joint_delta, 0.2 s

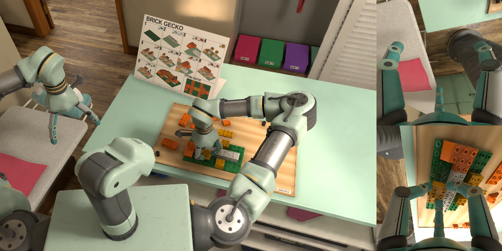R joints 104 44 -115 122 -122 93 -93, 427 -231 64, 4 -11 -99, 78 -62 10, 32, tips 0 -23 146, 22 12 146, -21 12 146. L joints 109 45 -89 109 -115 122 -67, 451 219 234, 0 0 -100, 0 -100 0, 142, tips 0 82 147, 71 -41 147, -71 -41 147. Torso joints 369. Base. Camera -209 -106 970, 65 -6 -76, -7 -100 2

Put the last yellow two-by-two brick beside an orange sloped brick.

R491457510496500499513485t500513495i483490492m517491492 L500500501502500500501500 B500500500
